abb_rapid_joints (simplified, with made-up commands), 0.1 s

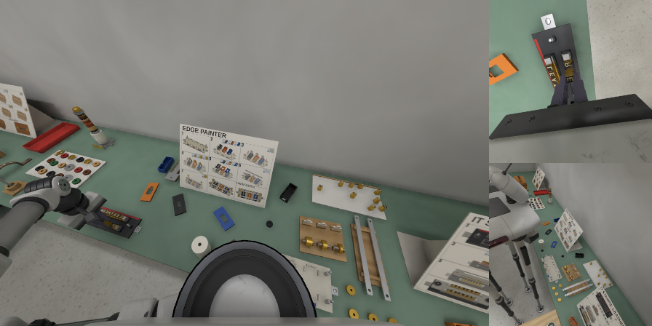R joints -104 97 109 82 80 72 -50, 487 530 73, 1 0 -100, -96 27 -1, 12. Torso joints 668. Base. Head 0 49. Camera 248 0 676, 66 0 -75, 0 -100 0
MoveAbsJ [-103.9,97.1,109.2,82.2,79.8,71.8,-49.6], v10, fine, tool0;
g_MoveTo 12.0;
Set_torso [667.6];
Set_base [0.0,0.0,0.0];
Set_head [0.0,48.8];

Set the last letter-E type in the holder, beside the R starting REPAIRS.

MoveAbsJ [-103.7,97.0,109.4,82.2,80.0,71.6,-50.1], v20, fine, tool0;
g_MoveTo 0.0;
Set_base [-0.2,-0.1,0.0];
Set_head [-0.1,48.8];
